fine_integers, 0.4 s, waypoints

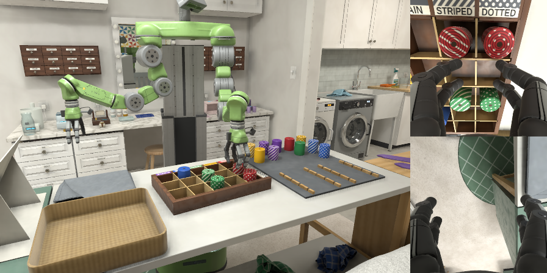R 177 -557 177, 0 0 -100, 100 1 0, 126, tips 18 -74 147, 18 74 147, -18 74 147, -18 -74 147. L 534 147 115, 1 -1 -100, 96 26 1, 51, tips 18 34 147, 18 -34 147, -18 -34 147, -18 33 147. Base. Camera 1569 -197 535, -94 19 -27, 20 98 -1
17734,-55719,17674,-22035,-22347,-22,12610,1842,-7386,14666,1842,7368,14672,-1842,7368,14672,-1842,-7369,14672,53413,14696,11468,18984,24878,36,5121,1847,3363,14691,1842,-3357,14684,-1842,-3383,14693,-1842,3345,14689,0,0,0

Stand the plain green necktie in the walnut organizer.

17768,-55776,17639,-22038,-22356,-12,12610,1842,-7381,14669,1842,7362,14674,-1842,7362,14674,-1842,-7362,14675,45430,27414,11386,19065,24964,36,5108,1847,3362,14696,1842,-3348,14690,-1842,-3373,14700,-1842,3336,14695,1,-5,-1
